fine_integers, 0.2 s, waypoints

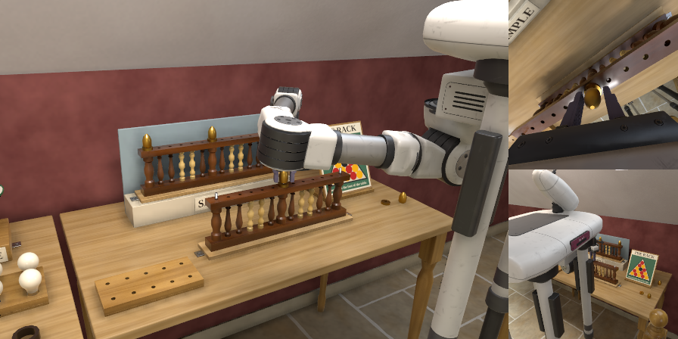R 660 56 179, 0 0 -100, -55 -84 0, 35. Base. Camera -121 853 635, 70 -61 -36, -65 -76 3
65996,5621,17912,30090,-9012,-34,3536,0,0,0

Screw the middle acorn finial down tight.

65995,5623,17912,31402,-369,-30,3536,2,2,0
